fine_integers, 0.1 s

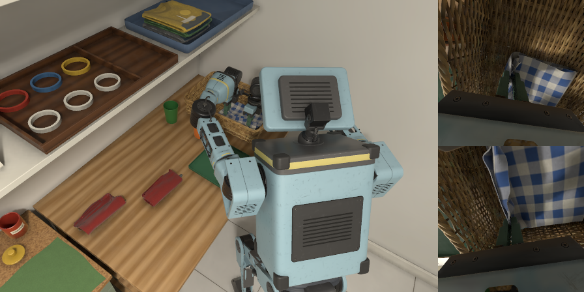R 546 57 861, -8 7 -99, 73 -68 -10, 4. L 643 153 860, -6 7 -100, 73 -68 -9, 10. Base. Camera -467 486 1867, 65 -18 -74, -20 -98 7
54553,5743,86065,-27966,-12157,690,402,64259,15262,85997,-27984,-12221,499,1019,0,0,0

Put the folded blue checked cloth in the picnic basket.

54150,6140,84856,-27487,-11953,988,0,63810,15748,84889,-27509,-12013,799,579,-20,14,4
